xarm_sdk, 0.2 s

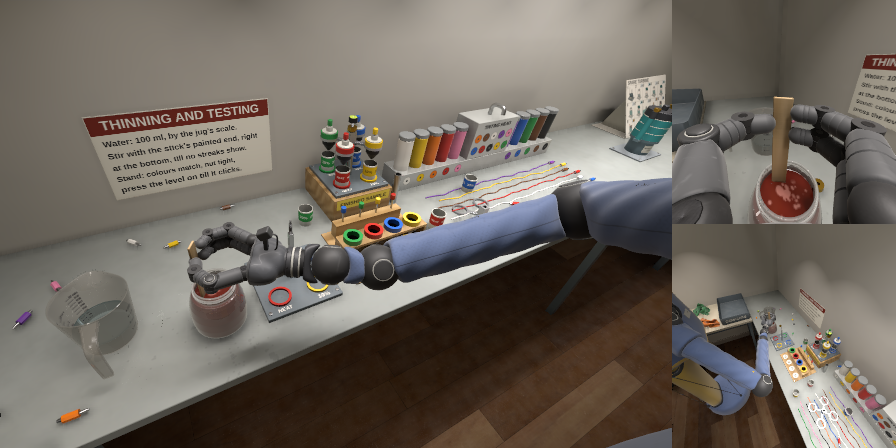R 751 39 219, 62 78 0, 78 -62 1, 16, tips 0 -22 159, 15 17 160, -15 17 160. Base. Camera 236 120 695, 60 -49 -63, -59 -80 7
arm.set_servo_cartesian([751.3, 39.2, 219.1, 120.9, -89.6, 110.7])
arm.set_gripper_position(90)
arm.move_thumb(0.0, -21.8, 159.4)
arm.move_index(15.2, 16.8, 160.4)
arm.move_middle(-15.2, 16.9, 160.1)
base.move(0.0, 0.0, 0.0)

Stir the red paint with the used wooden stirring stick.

arm.set_servo_cartesian([727.7, 29.6, 219.0, 120.7, -89.7, 110.8])
arm.set_gripper_position(7)
arm.move_thumb(0.0, -13.7, 155.2)
arm.move_index(15.2, 10.0, 157.3)
arm.move_middle(-15.2, 11.3, 157.9)
base.move(0.0, 0.1, 0.0)
